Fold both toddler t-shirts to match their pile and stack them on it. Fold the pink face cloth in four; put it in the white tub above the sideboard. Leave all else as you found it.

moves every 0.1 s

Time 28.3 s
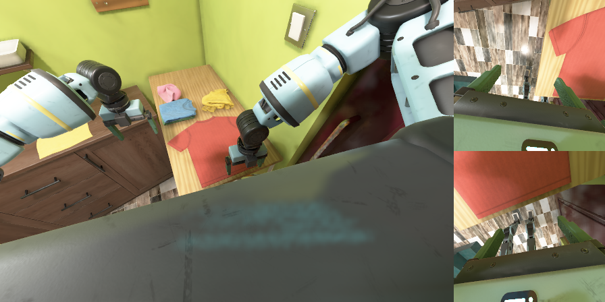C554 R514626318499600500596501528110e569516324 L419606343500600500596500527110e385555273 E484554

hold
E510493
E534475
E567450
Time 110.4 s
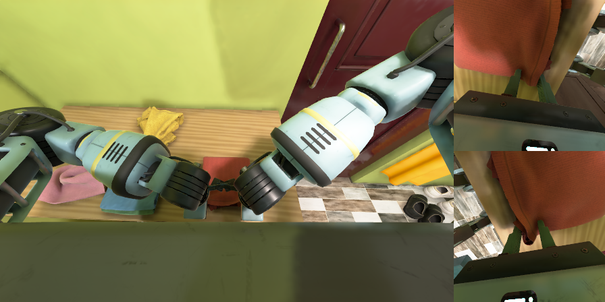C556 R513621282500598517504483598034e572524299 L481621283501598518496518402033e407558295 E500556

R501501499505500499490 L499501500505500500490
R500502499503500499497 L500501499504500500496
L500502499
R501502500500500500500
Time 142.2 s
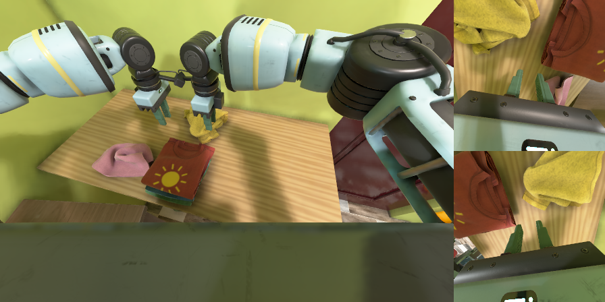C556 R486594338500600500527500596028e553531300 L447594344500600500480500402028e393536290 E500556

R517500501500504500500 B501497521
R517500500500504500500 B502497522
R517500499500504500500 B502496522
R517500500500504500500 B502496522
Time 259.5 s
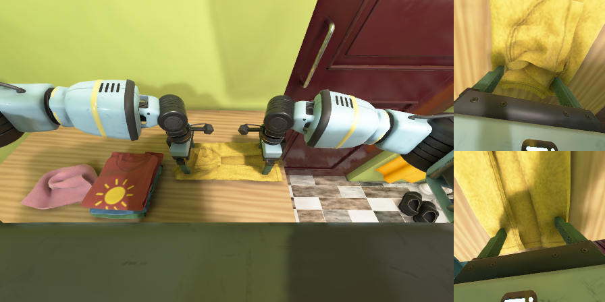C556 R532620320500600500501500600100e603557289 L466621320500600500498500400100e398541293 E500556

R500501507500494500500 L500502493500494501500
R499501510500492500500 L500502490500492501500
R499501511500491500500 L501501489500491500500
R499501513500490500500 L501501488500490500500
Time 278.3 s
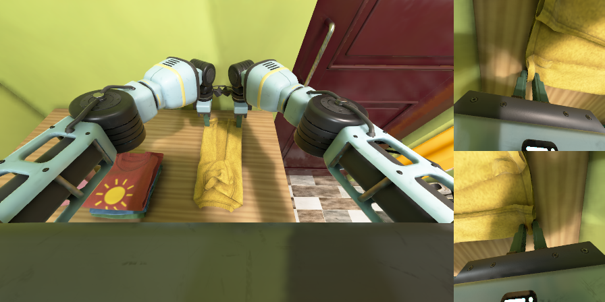C556 R511621363500600494502506600015e548555299 L479621365500600495497495400013e444553301 E500556

hold
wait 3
L499502501500500500503
hold
L500502501500500500497
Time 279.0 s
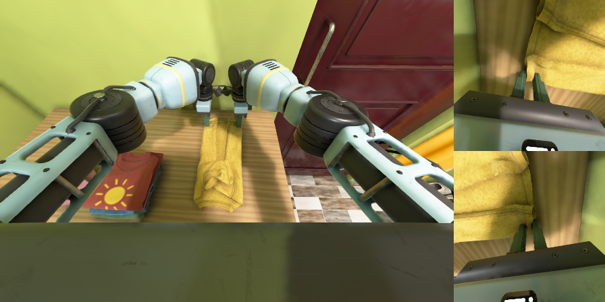C556 R511621363500600494502506600015e548555299 L479621366500600494497494400016e445553301 E500556

hold
hold
hold
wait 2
R500501501500500500493 L500502500501499500493
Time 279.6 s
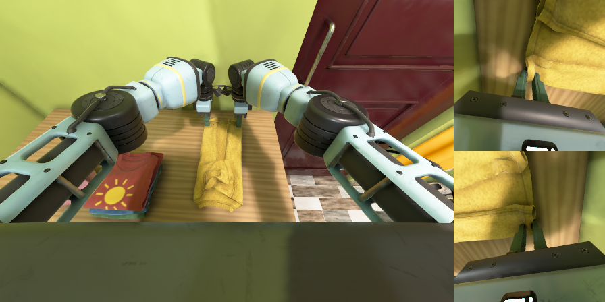C556 R511621363500600494502506600012e548555299 L479621366500600494497494400013e445553301 E500556

R500501501500500500493 L500502500501499500493
R500501500500501500495 L499502501500500500495
R500501500
hold
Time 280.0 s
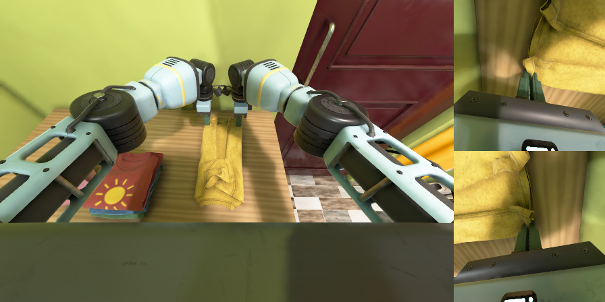C556 R511621363500600494502506600003e548555299 L479621366500600495498495400004e445553301 E500556

hold
hold
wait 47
R500494499501499500500 L499496499501500500500
R500487497502499500500 L499488497502500500500
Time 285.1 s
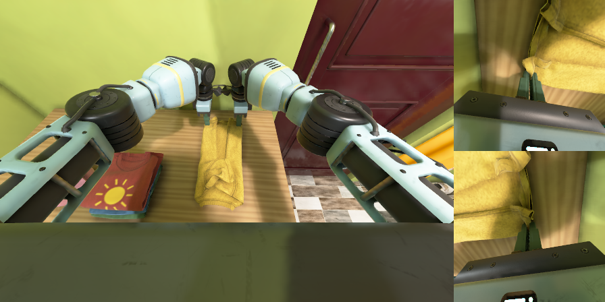C556 R511619363500600495502505600003e549555299 L479619365500600495498495400004e443553301 E500556

R500482496502500500500 L499482495502500500500e478485503
R500482494502501500500 L500481494502500500500
R500481492502500500500 L500481493503500500500
R500480491503500500500e522487503 L500481491503500500500
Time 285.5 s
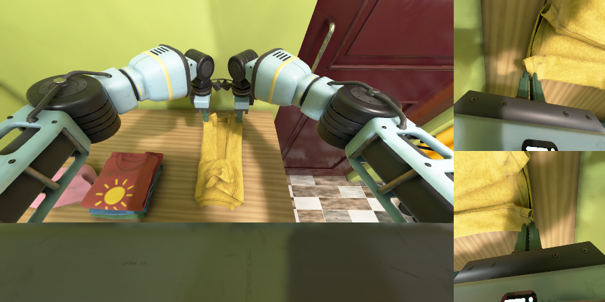C556 R511611360500600499502501600003e559551301 L479611362500600500497500400004e434547302 E500556

R500479490503500500500 L499479489503500500500
R500479488503500500500 L499478487503500500500
R499479485503500500500 L499478485503500500500
R499479483504500500500 L499479483504500500500
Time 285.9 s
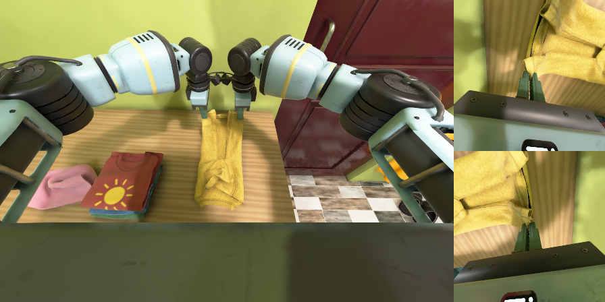C556 R511602355500600505502495600003e568546301 L479602356500600505497505400004e424541301 E500556

R499480482504500500500 L499481481504500500500e478483495
R499480481504500500500 L499480480504500500500
R499481478504500500500 L499480477504500500500
R500482475504500500500 L499481474504500500500
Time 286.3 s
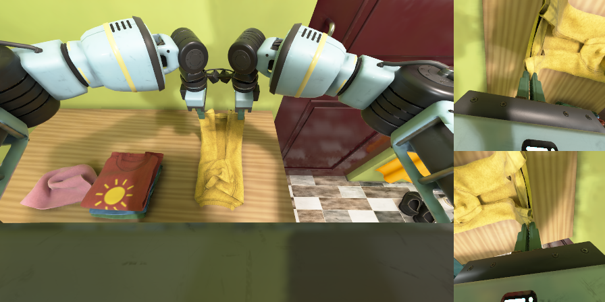C556 R510593346500599511502489599003e576542300 L478593347500599512498512401004e415534299 E500556

R500483473504500500500 L499484473504500500500
R499487471504500500500e514489497 L499487471504500500500
R499493470505500500500 L499492470504500500500
R499498470505500499500 L499497469505500500500e485492493
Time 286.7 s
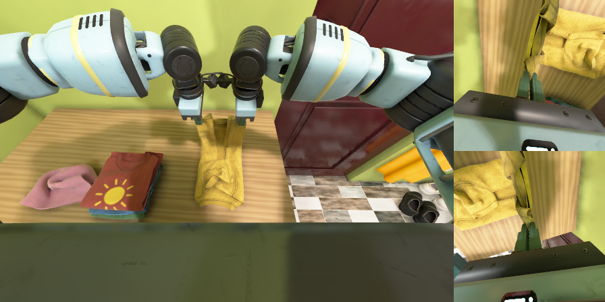C556 R510588333500598519502481598003e583538299 L478588334500598519498519402004e407530296 E500556

R499501469505500499500 L499500469505500500500e486492493
R499501469505500500500 L499502468505500500500
R499502469505500500500 L499502468505500500500
R499503470505500500500 L499502469505500500500
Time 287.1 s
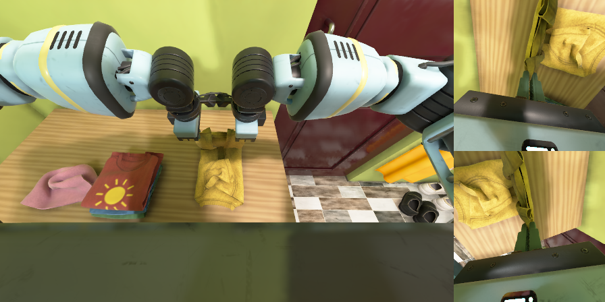C556 R509589320500596527502473596003e586538298 L477589321500596527498527404004e402528293 E500556

R499504471505499500500 L499504471505500500500
R500507472505499500500 L500506472505500500500
R500511474505500499500 L500510473505500500500
R500514476505500499500 L500514475504500500500e503503502
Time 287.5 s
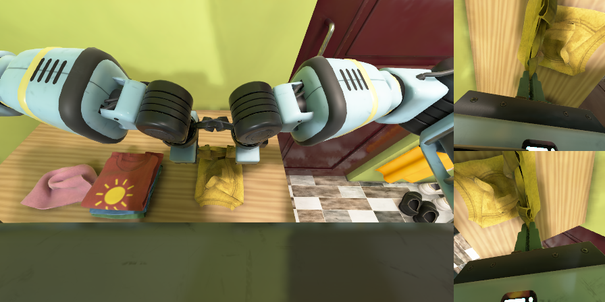C556 R509593308501594534502466594003e586539298 L477592309501594534498534406004e400529293 E500556

R499516477505500500500e494507502 L499517477504500500500e505504503
R499517478504500500500e493507502 L500517478504500500500
R499516481504500500500 L500516480504500500500
R500518482504500500500 L500518482504500500500
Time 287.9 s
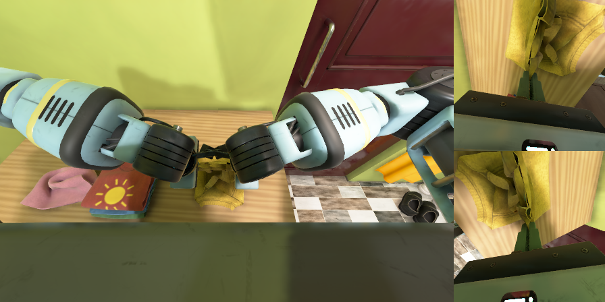C556 R509600299501592540502460592003e583542299 L477600300501592540498540408004e403532294 E500556

R500516484504500500500 L500517484504500500500
R500516485503500500500 L500516485503500500500
R500516487503500500500 L500516487503500500500
R500515489503500499500 L499516488503500500500
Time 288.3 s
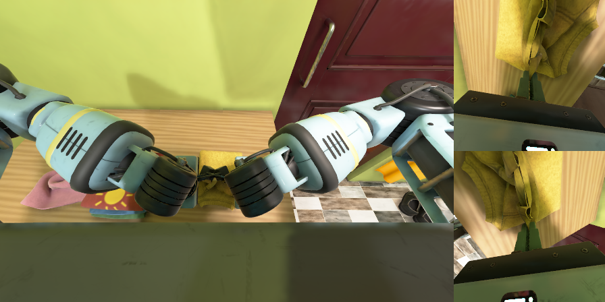C556 R509606294501590544502456590003e580548299 L477606294501590544498544410004e406537296 E500556

R500515490503500499500 L499515489502500500500
R500513491 L500513491502500500500
R500508494501500500500 L500508495
hold
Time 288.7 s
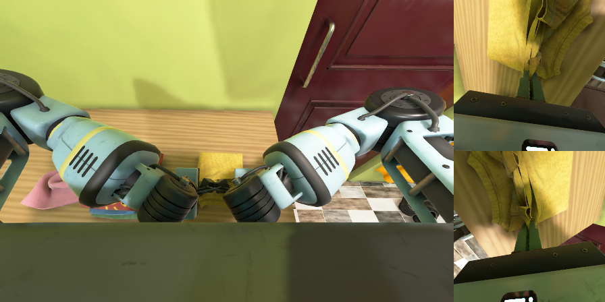C556 R509611290501588547502453588003e577552300 L477611290501588547498547412004e409543297 E500556

L500500500
hold
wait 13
R500505496 L500505497
R500510492 L500510493
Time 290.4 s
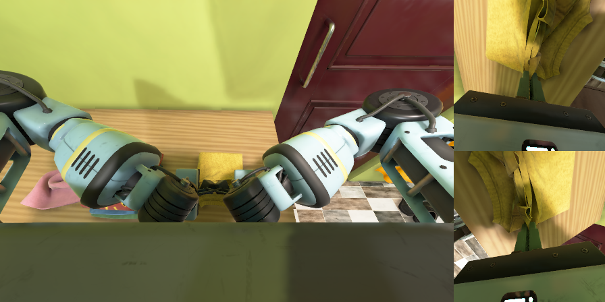C556 R509613289501589546502454589003e576552300 L477613290501588547498547412004e409543297 E500556

R500513490 L500513491
R500512490 L500512492
R500507494 L499507496
hold
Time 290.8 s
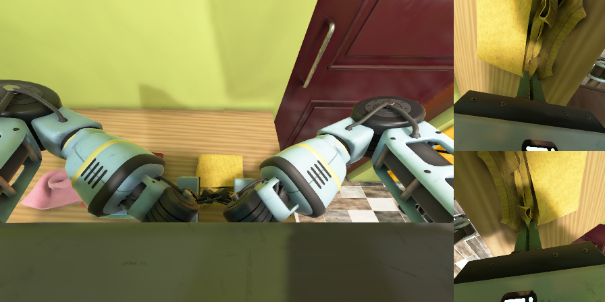C556 R509617286501588547502453588003e574556299 L476617287501588547498547412004e411548298 E500556

L500500500
hold
hold
R500500500500500500515 L500500500500500500514
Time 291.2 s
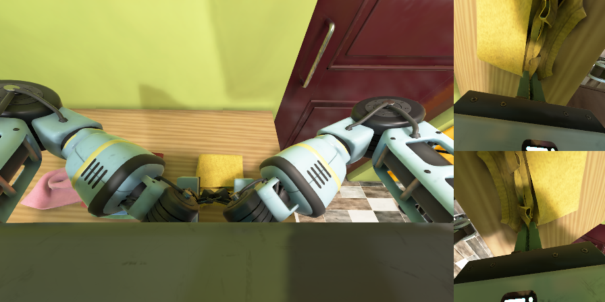C556 R509617286501589547502453588004e574556299 L477617287501588547498547412005e411548298 E500556

hold
hold
hold
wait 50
R500501496497500500500e501497501 L500501496497500500500
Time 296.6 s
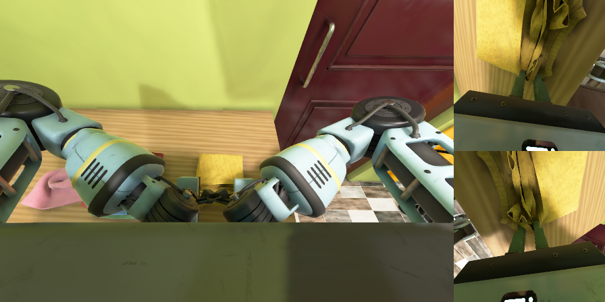C556 R509617286501589546502454589018e574556299 L477617287501589546498546411018e411548298 E500556

R500501491493500500500 L500501491493500500500e497496500
R500501487490500500500 L499501487490500500500
R500501485489500501500 L500500486489500500500
R500500484488500501500 L500500484488500500500
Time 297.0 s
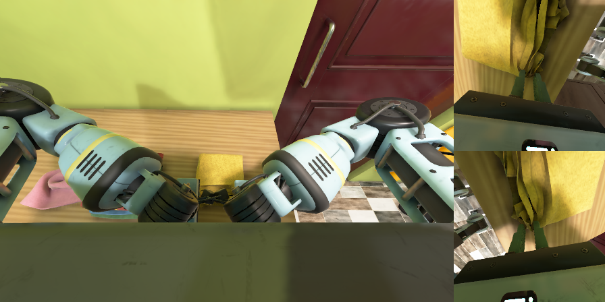C556 R509617280500595533502467594018e576557299 L476617281501594533498533406018e410546297 E500556

R499498484488500500500 L500498484488500501500
R500493487489500500500 L499494486489500501500
R501489490491500500500 L499489489491500500500
R501486493493500500500 L499486492492500500500
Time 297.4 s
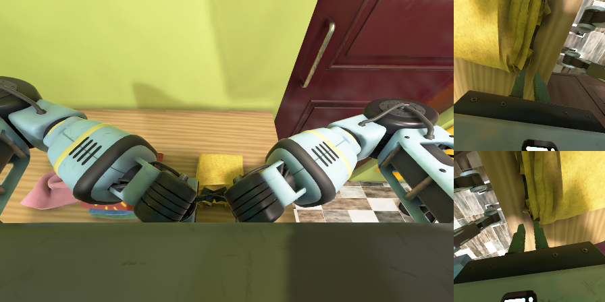C556 R509613275500598518502482598018e578557298 L476613275500598518498518402018e407545297 E500556

R501485495494500500500 L499485495494500500500
R500490498 L499490498
L499497499499500500500
R500500500 L500500500
hold
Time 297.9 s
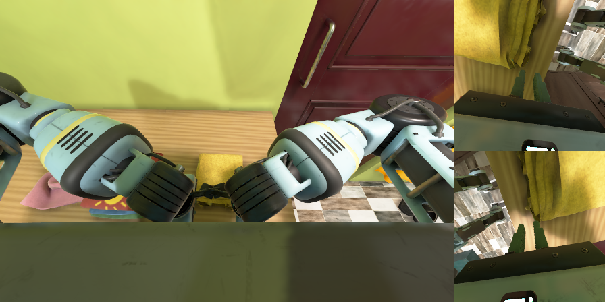C556 R509610274500599514502486599018e579555299 L476610275500599514498514401018e405542296 E500556

R500500501500500500540 L500500501500500500540
R500500504499500500540 L500500504499500500540
R500500507499500500537 L501500507499500500540
R500501510499500500500 L502501509499500500540
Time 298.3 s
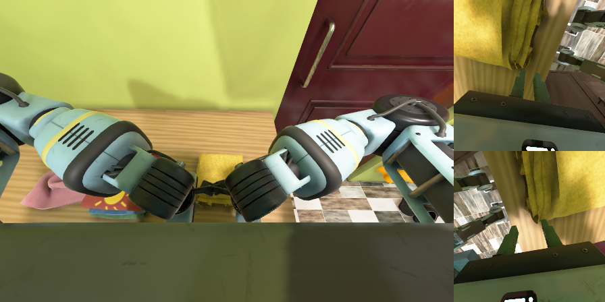C556 R509610275500599513502487599055e580555298 L476610276500599513498513401018e405542296 E500556

R500501510498500500500 L501501510499500500540
R500502510498500500500 L501501511498500500539
R500503510498500500500 L501502510
R500505509 L501506509499500500500
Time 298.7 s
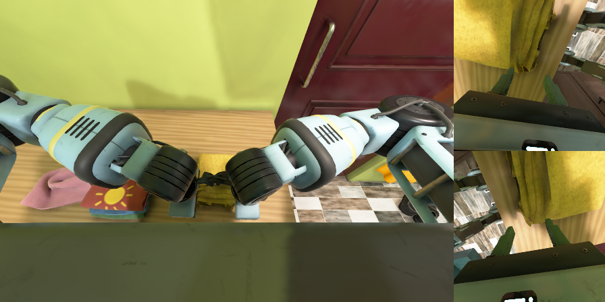C556 R509611280500599510502490599064e583555298 L477611281500599511498511401064e403542295 E500556

R500508508 L501509509499500500500
R500512506 L501511507499500500500e500503500
R500513504499500500500 L500513504
R500513502 L500513502
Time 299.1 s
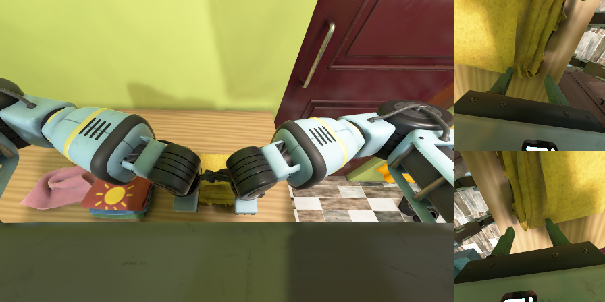C556 R509615283500600509502491600064e584557297 L477615284500600510498510401064e403544295 E500556

R500512500 L500512500
R500511499 L500510500
R500509500 L500509500
R500505500 L500506500
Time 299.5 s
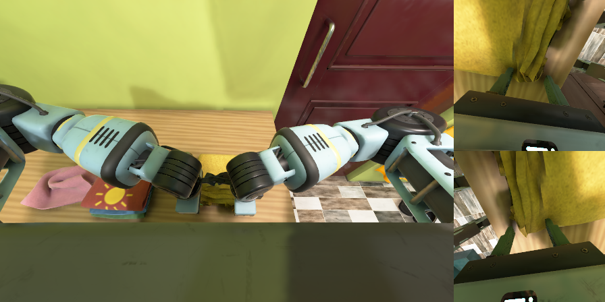C556 R509620283500600509502491600064e584560297 L477620284500600510498510401064e404547295 E500556

hold
hold
hold
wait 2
R500501500501500500484 L500501500500500500484
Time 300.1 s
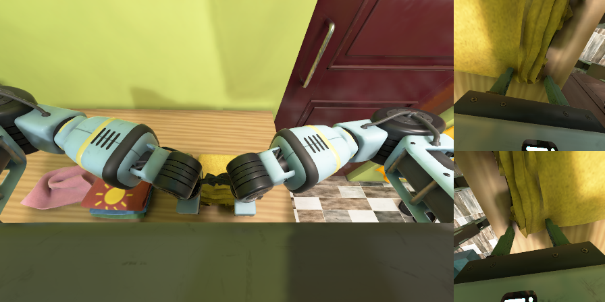C556 R509620283500600510502490600063e584560297 L477620284500599510498510401064e404548295 E500556

R500501500502500500500 L500501500501500500500
R500501500502500500500 L500501499502500500500
L500501499502500500497
R500501499501500500500
